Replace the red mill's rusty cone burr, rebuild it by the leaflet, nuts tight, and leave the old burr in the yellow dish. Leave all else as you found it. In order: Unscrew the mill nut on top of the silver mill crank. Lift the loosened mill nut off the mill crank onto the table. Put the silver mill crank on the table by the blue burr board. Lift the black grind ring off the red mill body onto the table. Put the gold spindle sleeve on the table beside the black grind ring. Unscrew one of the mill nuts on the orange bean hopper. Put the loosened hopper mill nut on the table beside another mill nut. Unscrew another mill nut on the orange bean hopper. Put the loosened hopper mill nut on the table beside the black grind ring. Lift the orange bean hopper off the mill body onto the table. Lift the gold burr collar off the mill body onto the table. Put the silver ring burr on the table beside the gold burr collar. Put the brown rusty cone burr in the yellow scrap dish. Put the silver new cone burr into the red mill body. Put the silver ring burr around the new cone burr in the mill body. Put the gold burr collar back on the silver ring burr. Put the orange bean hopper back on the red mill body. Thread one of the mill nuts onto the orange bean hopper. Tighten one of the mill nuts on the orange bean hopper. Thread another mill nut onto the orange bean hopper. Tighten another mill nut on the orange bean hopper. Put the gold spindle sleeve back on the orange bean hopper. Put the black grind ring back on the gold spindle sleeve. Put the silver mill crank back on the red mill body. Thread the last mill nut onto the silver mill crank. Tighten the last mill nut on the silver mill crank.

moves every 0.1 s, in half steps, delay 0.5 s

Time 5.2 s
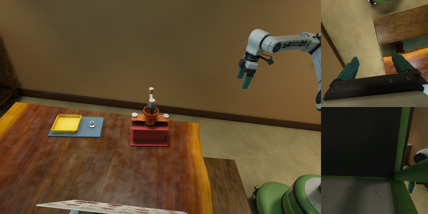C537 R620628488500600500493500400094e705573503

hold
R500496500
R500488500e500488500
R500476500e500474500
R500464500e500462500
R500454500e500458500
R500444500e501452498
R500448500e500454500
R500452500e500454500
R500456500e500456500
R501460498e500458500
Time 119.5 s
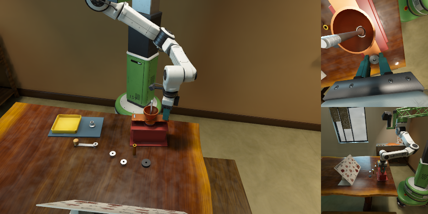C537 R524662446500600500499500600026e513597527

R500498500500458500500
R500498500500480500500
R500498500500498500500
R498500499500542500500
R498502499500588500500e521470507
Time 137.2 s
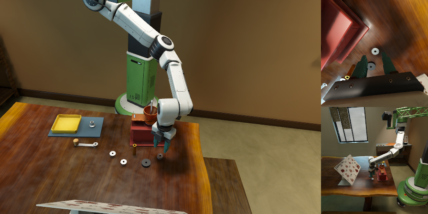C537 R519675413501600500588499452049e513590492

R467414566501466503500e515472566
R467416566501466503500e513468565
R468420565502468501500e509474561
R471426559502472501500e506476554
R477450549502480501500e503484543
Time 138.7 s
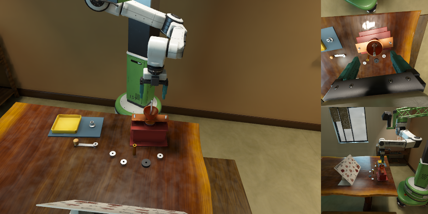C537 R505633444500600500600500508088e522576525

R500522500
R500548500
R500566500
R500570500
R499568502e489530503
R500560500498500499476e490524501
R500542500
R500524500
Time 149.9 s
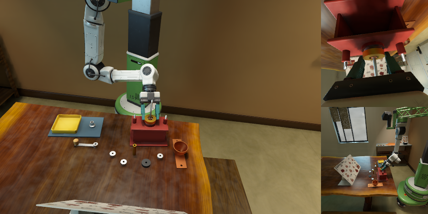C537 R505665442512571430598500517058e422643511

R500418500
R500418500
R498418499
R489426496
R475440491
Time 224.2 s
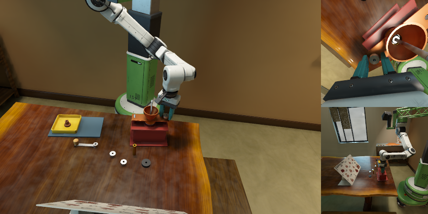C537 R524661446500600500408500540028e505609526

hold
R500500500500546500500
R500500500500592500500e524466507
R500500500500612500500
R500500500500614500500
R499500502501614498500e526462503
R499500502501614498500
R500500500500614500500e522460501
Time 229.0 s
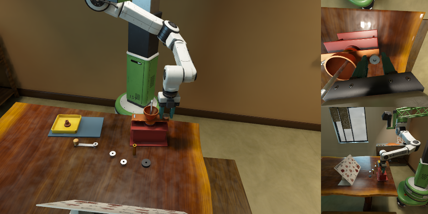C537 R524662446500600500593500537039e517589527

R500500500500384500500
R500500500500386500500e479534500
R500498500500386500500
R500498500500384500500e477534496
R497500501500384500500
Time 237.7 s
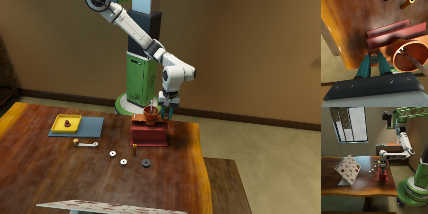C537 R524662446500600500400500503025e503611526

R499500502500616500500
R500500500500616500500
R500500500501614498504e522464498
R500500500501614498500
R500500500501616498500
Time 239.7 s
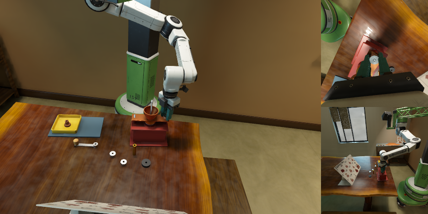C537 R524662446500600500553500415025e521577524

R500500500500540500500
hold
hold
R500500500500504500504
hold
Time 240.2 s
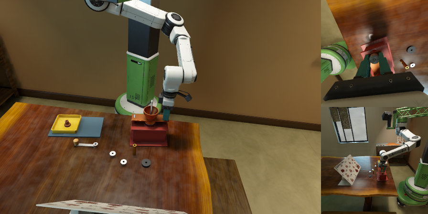C537 R523662446500600500481500402026e522574523

hold
hold
R500500500500502500517
Re502494497
hold
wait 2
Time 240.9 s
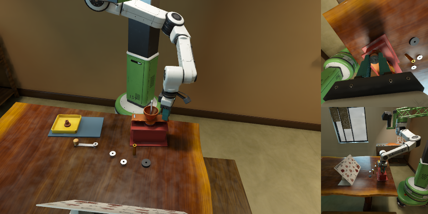C537 R524662446500600500471500404025e522574523

hold
R500474500
R498444499500498500500
R495416497498488499500
R486402492500476500500e509448505
R470400480500458500500e509444492
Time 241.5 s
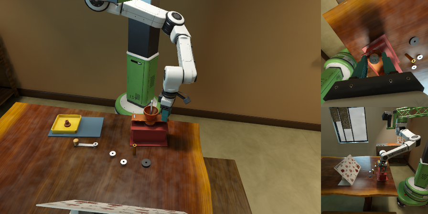C537 R524662446500600500470500405042e522573522

R451410470500446500500e508452474
R428436457502440501500e505474455
R415462447502436501500e502492439
R407492440499436502500e499506426
R407510440500436500500e494518421
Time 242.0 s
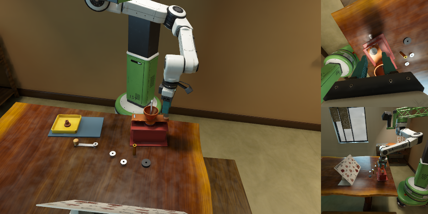C537 R522644445500600500482500402042e525562524

R408524443500436500500e488532417
R408532443500436500500e483534417
R412544445499436502500
R418552446500436500500
R426564453500436500500
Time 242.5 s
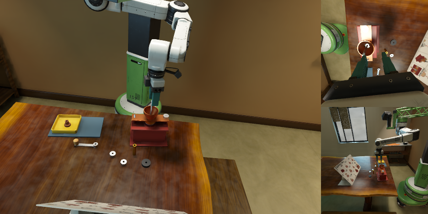C537 R501633432500600500536500407042e524560508

R432576457500438500500
R442588465498438499500
R454596472498436499500e459568463
R468604479497436501500e460568477
R478606485499440502500
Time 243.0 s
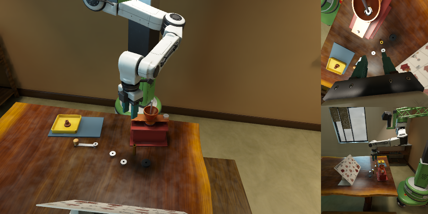C537 R478644418500600500581500442042e517572487

R488602493500452500500
R495592497498466499500
R500570500498480499500
R499546502
R500520500
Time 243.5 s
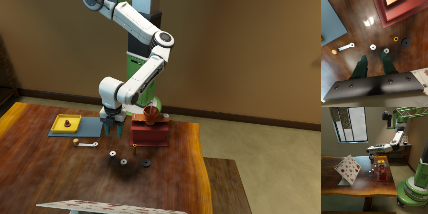C537 R466669410500600500600500495042e507591478

R500506500
hold
hold
hold
R500514500
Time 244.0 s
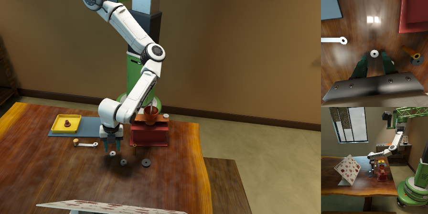C537 R465688410500600500599500517042e501600478

R500528500e493508496
R500534500e491510495
R502528501500500500480
R499520502
R499512502
R500506500
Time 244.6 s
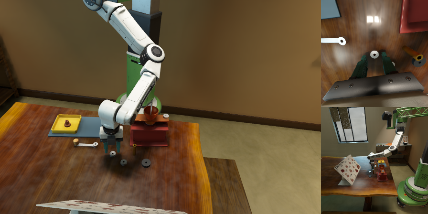C537 R465690409500600500599500517042e500601478

hold
hold
hold
hold
R500498500500500500495
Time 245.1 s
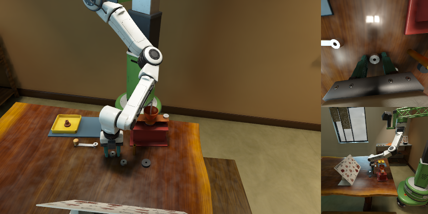C537 R465696410500600500599500517039e498603478

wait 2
R500476500500496500500
R501452503500488500500
R505426507500460500500
R509410517500430500500e530478529
R516404528500410500500e534480542
R524408539502402501500e531490555
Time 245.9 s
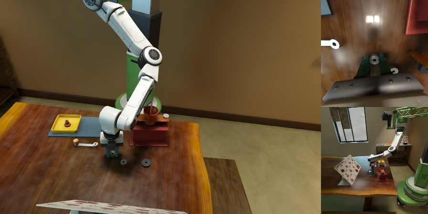C537 R465694409500600500598500518026e499603478

R532418553502400501500e528500569
R540428564502398501500e522504579
R544440571500398500500e516510590
R546448577500398500500e507516594
R546452577502402501500e500520592
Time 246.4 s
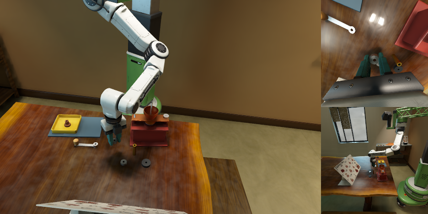C537 R468672415500600500570500572026e506598487

R543458573502410501500e494518584
R535476559502432501500e491516568
R525496542500456500500e490514550
R514516524500476500500
R506524510
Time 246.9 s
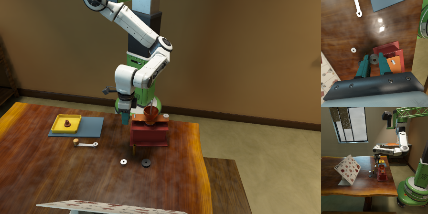C537 R480656433500600499486501599026e510601510

R501518503
R500506500
R500500500500500500500
hold
hold
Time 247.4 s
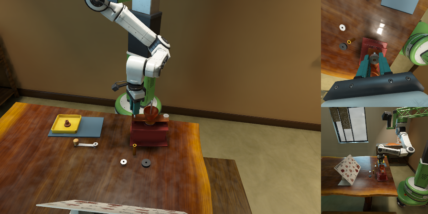C537 R486656443500600500451500587026e508605522

R500502500
R500506500
R500508500
R500510500
R500510500
R500510500
R500510500
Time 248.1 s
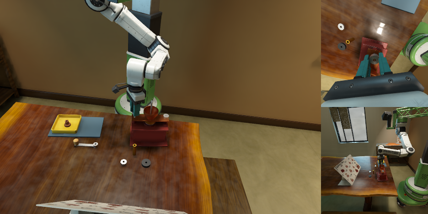C537 R486658442500600500451500587026e507606522

R499510502
R499508502
R500504500
hold
hold
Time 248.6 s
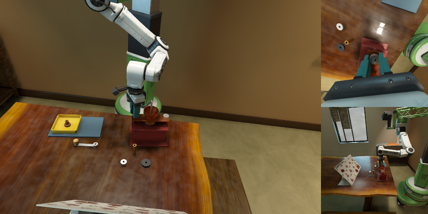C537 R486660442500600500451500587026e506607523

R500502500500544500500
R500502500500588500500e534452489
R500502500500608500500
R500502500501610498500
R500502500501612498500
R500502500500612500500
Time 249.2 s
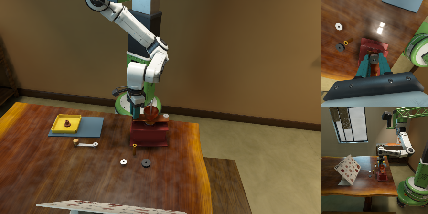C537 R486661443500600500461500592026e507606523

R500500500500610500500e526448483
R500500500500610500500
R500500500500610500500
R498500499500610500500e518452476
R498500499500610500500
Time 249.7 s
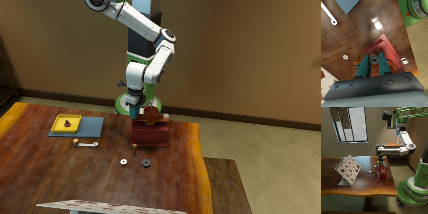C537 R486661443500600500555500584026e515593519

R498500499498610499500
R498500499498610499500
R498500499500610500500
R498500499500610500500e509456473
R500500500500610500500
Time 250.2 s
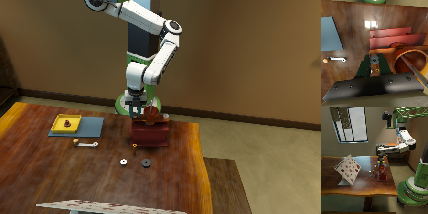C537 R486661443500600500600500499026e521580514

R499500502500610500500
R500500500500610500500
R500500500500610500500
R500500500498610499500
R500500500498610499500
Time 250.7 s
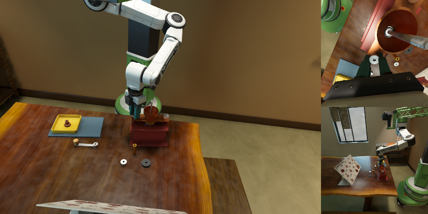C537 R486662442500600500554500416025e523569508

R500500500500610500500e500466475
R500500500500610500500
R501500498500606500515
R501500498500576500500
R499500497498542499500
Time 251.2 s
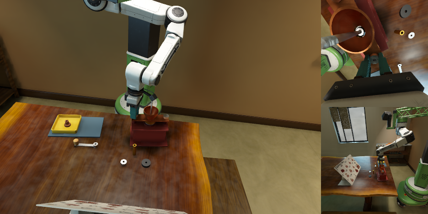C537 R486662443500600500459500409025e524562504

R499500497498518499500
R500500500500502500500
R501500503500458500500
R499500502500412500500
R500500500500390500500e501520514
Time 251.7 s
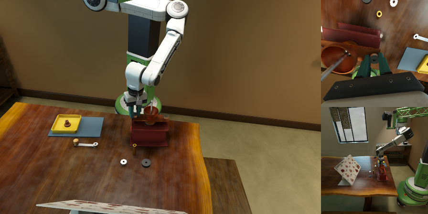C537 R486662442500600500408500462030e524556499

R500498500500386500500
R500500500500384500500
R500500500500384500500
R502500501500384500500
R500498500500384500500
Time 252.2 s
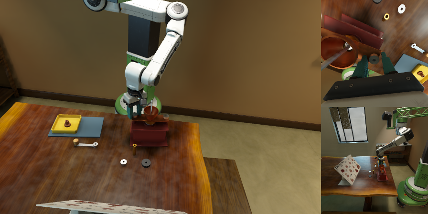C537 R486662443500600500436500423040e524559502

R500498500500384500500e496530519
R498500499500386500500
R500500500500386500500
R499500502500384500500
R500498500500384500500
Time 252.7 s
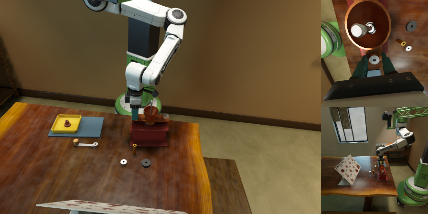C537 R486662443500600500534500406040e523568508

R500500500500384500500e487540518
R500500500500386500500
R500500500500386500500
R500500500500384500500
R499500502500384500500e479546516
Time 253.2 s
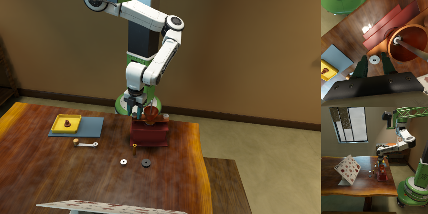C537 R486661442500600500598500482040e521578513

R499500502500384500500
R500500500500384500500
R500500500500386500500
R500500500500386500500e468550512
R500500500500384500500
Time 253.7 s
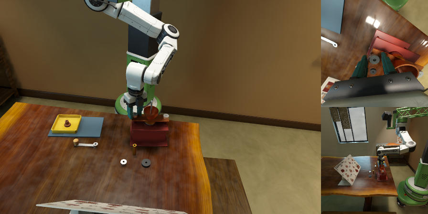C537 R486662443500600500565500576040e517590518

R500500500500392500482
R500500500500426500500e475534504
R500498500500464500500
R500498500500488500500
hold
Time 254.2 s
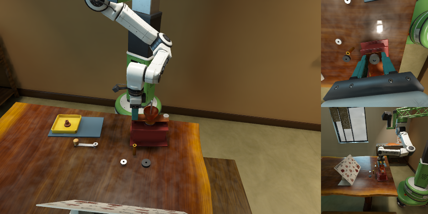C537 R486662443500600500467500594040e508604522

hold
hold
hold
hold
R500500500500546500500
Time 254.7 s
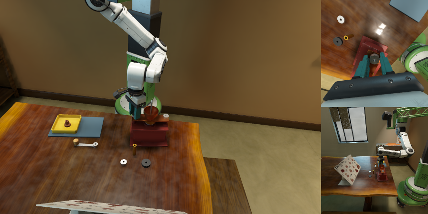C537 R486661443500600500436500577027e505609523

R500500500500592500500e534454492
R500500500501612498500
R500500500501614498500
R500500500500614500500e534444485
R500500500500614500500
R500500500500614500500
R500500500500614500500e524448482
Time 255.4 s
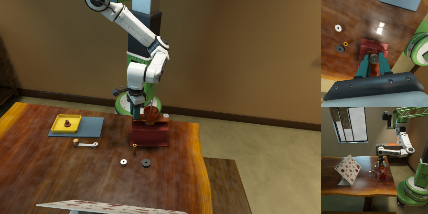C537 R486661443500600500473500596027e510601522

R500500500500614500500
R500500500500614500500
R500500500500614500500
R498500499500614500500e516454477
R498500499500614500500
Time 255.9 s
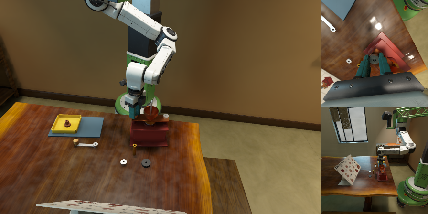C537 R486662443500600500568500573027e518588517

R498500499500614500500
R498500499500614500500
R498500499500614500500e508458477
R498500499500616500500
R498500499500616500500
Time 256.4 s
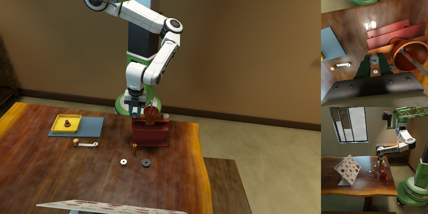C537 R486662443500600500598500479027e522576512

R498500499499614502500
R498500499499614502500
R498500499500614500500e501468478
R498500499500614500500
R498500499500614500500
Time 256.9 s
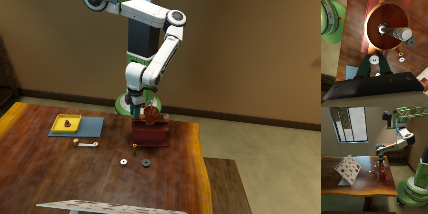C537 R486662443500600500531500405027e523566506

R498500499500608500513
R498500499500578500500
R498500499500542500500e499490490
R498500499500520500500
R502500501500502500500
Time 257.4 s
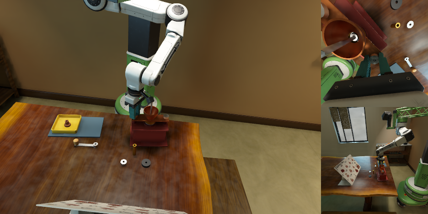C537 R486662443500600500435500424026e524558501

R502500501500458500500
R500500500500412500500
R500500500500390500500e502522517
R502498501500386500500
R499498502500386500500
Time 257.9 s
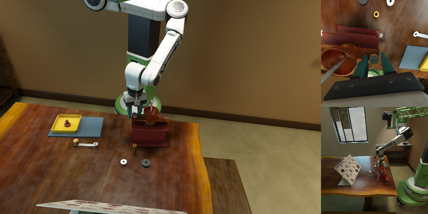C537 R486662442500600500406500465039e523556499

R499500502500384500500
R500500500500384500500
R500500500500384500500e497526517
R500500500500386500500
R500500500500386500500
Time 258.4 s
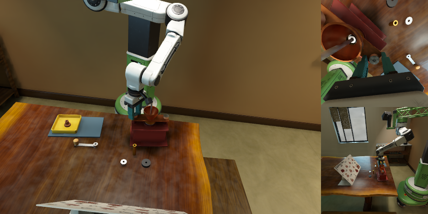C537 R486662443500600500462500408039e524562504

R500500500500384500500
R500500500500384500500
R498500499500386500500
R499500502500386500500e490536517
R500500500500386500500
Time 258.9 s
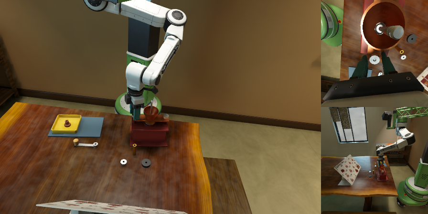C537 R486662443500600500561500420039e523571509

R500498500500384500500
R500500500502384501500
R500500500502386501500
R500500500500386500500
R499500502500384500500e475546516
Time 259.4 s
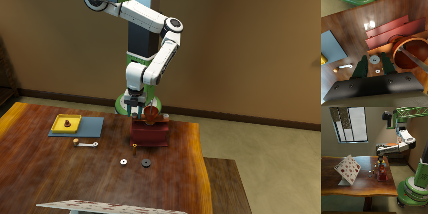C537 R486662443500600500599500512039e520581515

R499500502500384500500
R500500500501386498500
R500500500501386498500
R500500500500386500500e463554509
R500500500500384500500
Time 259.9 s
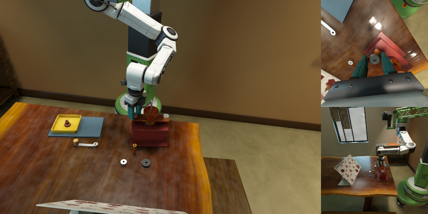C537 R486662443500600500540500592039e514595520

R500500500500392500482
R500500500500426500500e470534504
R500498500501464498500
R500498500501488498500
hold
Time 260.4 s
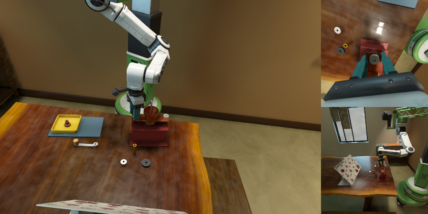C537 R486662443500600500441500581039e505609523

hold
hold
hold
hold
R500500500500546500500
